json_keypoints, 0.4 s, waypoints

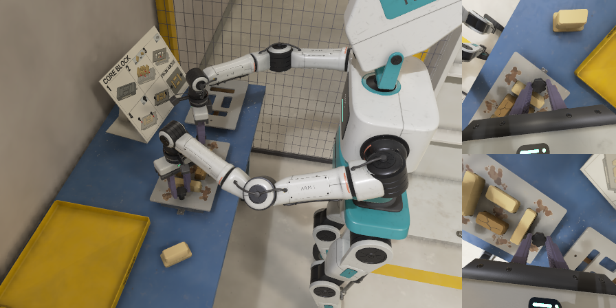R 609 -106 908, 0 0 -100, 38 -92 0, 37. L 613 154 907, 0 0 -100, 71 70 0, 37. Base. Camera 301 920 1942, 13 -67 -73, -98 -19 0
{"right": {"points": [608.5, -105.3, 1027.6, 597.9, -79.0, 907.5, 619.8, -132.0, 907.7]}, "left": {"points": [613.1, 154.5, 1026.5, 633.7, 174.5, 906.5, 592.9, 134.2, 906.5]}, "base": [0.0, 0.0, 0.000]}

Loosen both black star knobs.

{"right": {"points": [607.8, -104.9, 1026.8, 595.2, -73.5, 906.7, 621.1, -136.8, 906.9]}, "left": {"points": [612.7, 154.4, 1025.9, 637.3, 178.2, 905.9, 588.5, 130.2, 905.9]}}
